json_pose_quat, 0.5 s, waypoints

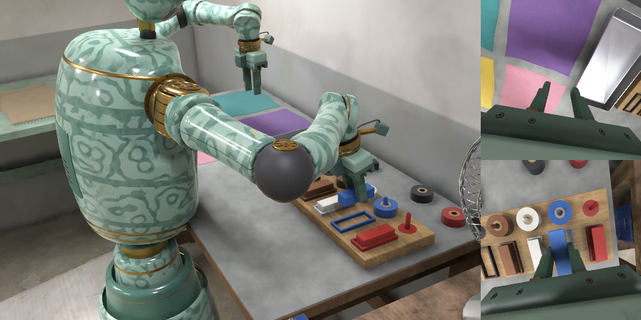R 426 -361 103, 26 0 -97, 3 -100 1, 27. L 440 196 183, 0 0 -100, 13 -99 0, 41. Base. Camera -157 -1151 689, 33 83 -45, 91 -40 -8
{"right": {"position": [0.426, -0.361, 0.103], "rotation": [0.001, 0.991, 0.017, 0.130], "gripper": 0.027}, "left": {"position": [0.440, 0.196, 0.183], "rotation": [0.002, 0.998, 0.066, 0.001], "gripper": 0.041}, "base": [0.000, 0.000, 0.000]}

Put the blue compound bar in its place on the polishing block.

{"right": {"position": [0.414, -0.371, 0.075], "rotation": [0.002, 0.992, 0.006, 0.128], "gripper": 0.000}, "left": {"rotation": [0.000, 0.998, 0.064, 0.000]}}
